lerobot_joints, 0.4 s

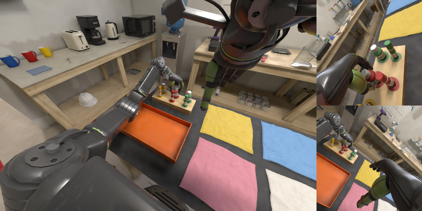R joints 127 13 -79 107 -87 101 -85, 360 34 343, 0 0 -100, 100 0 0, 96, tips 15 -12 123, 21 106 124, 4 106 125, -13 107 122, -28 104 102. L joints 58 20 -14 61 54 -86 -42, 645 218 88, 5 -5 -100, -64 76 -7, 34, tips 14 -21 124, 24 -69 126, 6 -70 126, -10 -43 56, -22 -42 51. Torso joints 368. Base. Head 30 45. Camera 94 41 520, 62 35 -71, 49 -87 0
{"right_j1.pos": 126.8, "right_j2.pos": 12.9, "right_j3.pos": -78.9, "right_j4.pos": 107.4, "right_j5.pos": -86.9, "right_j6.pos": 100.6, "right_j7.pos": -85.2, "right_grip.pos": 100, "right_thumb_x.pos": 14.9, "right_thumb_y.pos": -12.0, "right_thumb_z.pos": 123.1, "right_index_x.pos": 21.1, "right_index_y.pos": 105.6, "right_index_z.pos": 124.2, "right_middle_x.pos": 3.9, "right_middle_y.pos": 106.3, "right_middle_z.pos": 125.3, "right_ring_x.pos": -12.5, "right_ring_y.pos": 106.7, "right_ring_z.pos": 121.6, "right_little_x.pos": -28.2, "right_little_y.pos": 104.4, "right_little_z.pos": 102.2, "left_j1.pos": 58.4, "left_j2.pos": 19.5, "left_j3.pos": -14.3, "left_j4.pos": 60.5, "left_j5.pos": 54.0, "left_j6.pos": -85.7, "left_j7.pos": -41.8, "left_grip.pos": 35, "left_thumb_x.pos": 14.3, "left_thumb_y.pos": -21.0, "left_thumb_z.pos": 124.3, "left_index_x.pos": 23.9, "left_index_y.pos": -69.1, "left_index_z.pos": 125.6, "left_middle_x.pos": 5.9, "left_middle_y.pos": -70.1, "left_middle_z.pos": 125.6, "left_ring_x.pos": -10.0, "left_ring_y.pos": -43.1, "left_ring_z.pos": 55.7, "left_little_x.pos": -21.8, "left_little_y.pos": -41.5, "left_little_z.pos": 51.1, "t1.pos": 368.3, "forward.pos": 0.0, "left.pos": 0.0, "turn_left.pos": 0.0, "pan.pos": 29.5, "tilt.pos": 44.8}

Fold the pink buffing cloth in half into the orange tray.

{"right_j1.pos": 126.8, "right_j2.pos": 12.9, "right_j3.pos": -78.9, "right_j4.pos": 107.3, "right_j5.pos": -86.9, "right_j6.pos": 100.6, "right_j7.pos": -85.2, "right_grip.pos": 100, "right_thumb_x.pos": 14.9, "right_thumb_y.pos": -12.0, "right_thumb_z.pos": 123.1, "right_index_x.pos": 21.1, "right_index_y.pos": 105.6, "right_index_z.pos": 124.3, "right_middle_x.pos": 3.9, "right_middle_y.pos": 106.3, "right_middle_z.pos": 125.3, "right_ring_x.pos": -12.6, "right_ring_y.pos": 106.7, "right_ring_z.pos": 121.6, "right_little_x.pos": -28.2, "right_little_y.pos": 104.3, "right_little_z.pos": 102.2, "left_j1.pos": 58.2, "left_j2.pos": 19.5, "left_j3.pos": -14.3, "left_j4.pos": 60.7, "left_j5.pos": 54.0, "left_j6.pos": -85.7, "left_j7.pos": -41.7, "left_grip.pos": 53, "left_thumb_x.pos": 15.3, "left_thumb_y.pos": -13.7, "left_thumb_z.pos": 124.4, "left_index_x.pos": 23.9, "left_index_y.pos": -80.5, "left_index_z.pos": 125.6, "left_middle_x.pos": 5.9, "left_middle_y.pos": -79.2, "left_middle_z.pos": 125.8, "left_ring_x.pos": -9.9, "left_ring_y.pos": -40.5, "left_ring_z.pos": 61.4, "left_little_x.pos": -21.0, "left_little_y.pos": -39.7, "left_little_z.pos": 57.4, "t1.pos": 368.3, "forward.pos": 0.0, "left.pos": -0.1, "turn_left.pos": 0.0, "pan.pos": 29.5, "tilt.pos": 44.8}
